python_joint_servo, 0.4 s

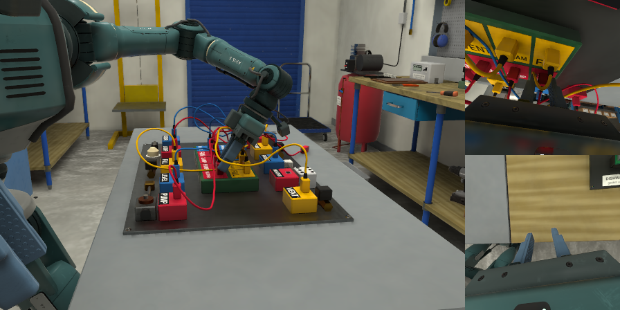R joints 145 110 -117 129 -86 95 0, 330 -401 203, 38 18 -91, 42 -91 0, 36. L joints 94 56 -109 99 -63 92 54, 360 267 63, -51 -15 -85, 27 -96 1, 25. Torso joints 401. Base. Camera 486 -611 336, -12 95 -27, 99 12 0
right.servo_j([2.529, 1.915, -2.041, 2.252, -1.509, 1.664, -0.002])
right.gripper.move(0.036)
left.servo_j([1.633, 0.985, -1.897, 1.721, -1.108, 1.607, 0.939])
left.gripper.move(0.025)
torso.move(0.401)
base.move(0.000, 0.000, 0.000)

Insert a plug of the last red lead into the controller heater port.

left.servo_j([1.666, 0.971, -1.876, 1.677, -1.082, 1.664, 0.929])
left.gripper.move(0.033)
